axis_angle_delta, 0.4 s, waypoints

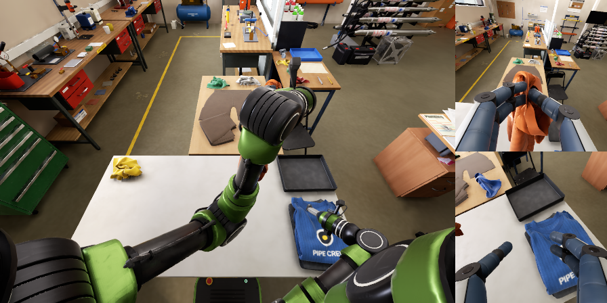R 367 -387 315, 62 -16 -77, -35 -93 -8, 60, tips 0 -39 145, 12 38 146, -12 38 146. L 532 -140 766, 92 0 -40, 0 -100 0, 0, tips 0 3 144, 12 -14 146, -12 -12 146. Base. Head 0 52. Camera 108 -2 1042, 62 0 -79, 0 -100 0

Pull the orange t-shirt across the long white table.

right position: -8.6 -2.2 -5.2; rotation: 0.43 0.62 -0.66 21.6; gripper: 6.0; thumb: 0.0 0.0 0.0; index: 0.0 0.1 0.0; middle: 0.0 0.1 0.0
left position: -1.3 -11.6 -9.9; rotation: 0.05 1.00 -0.01 5.4; thumb: 0.0 -2.8 -2.0; index: 0.0 2.1 -0.9; middle: 0.0 2.5 -1.2
base: 0.0 0.0 0.0
head: 0.0 0.1
